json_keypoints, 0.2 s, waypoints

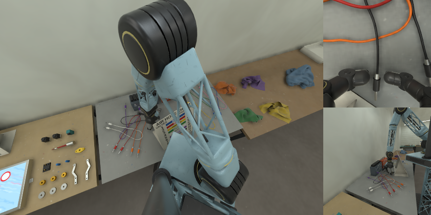R 253 421 10, 3 -1 -100, 99 15 3, 23, tips 0 -24 157, 30 125 157, 0 22 160, -30 125 157. Camera -2 230 867, 42 18 -89, 40 -92 0
{"arm": {"points": [249.2, 421.5, 130.0, 231.9, 417.7, 9.4, 274.1, 424.1, 10.7], "thumb": [0.0, -24.4, 157.4], "index": [30.3, 124.6, 157.1], "middle": [0.0, 21.6, 160.5], "ring": [-30.3, 124.8, 156.7]}}

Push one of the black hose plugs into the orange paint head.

{"arm": {"points": [249.6, 420.6, 125.2, 232.4, 417.3, 4.6, 274.7, 423.7, 6.0], "thumb": [0.0, -24.3, 157.5], "index": [30.3, 124.1, 157.3], "middle": [0.0, 21.5, 160.5]}}
